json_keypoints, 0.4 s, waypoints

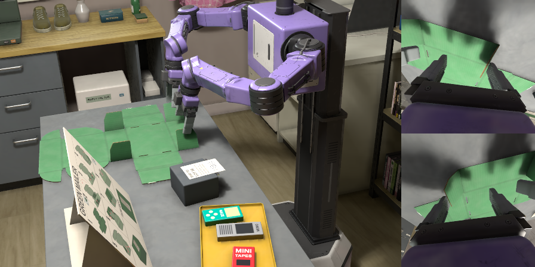R 455 -88 84, 17 20 -96, 0 98 20, 94. L 455 83 83, 18 -21 -96, 0 98 -21, 94. Base. Camera 808 1725 923, -21 -86 -47, -96 27 -5
{"right": {"points": [434.0, -112.1, 200.0, 454.6, -143.9, 72.6, 455.0, -32.3, 95.8]}, "left": {"points": [434.4, 108.1, 198.9, 455.3, 139.0, 71.4, 455.5, 27.6, 95.4]}, "base": [0.0, 0.0, 0.000]}

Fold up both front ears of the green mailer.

{"right": {"points": [434.2, -127.9, 176.8, 453.4, -172.7, 53.3, 456.8, -59.8, 65.1]}, "left": {"points": [442.1, 134.9, 197.9, 464.1, 165.0, 70.4, 460.4, 53.7, 94.4]}}
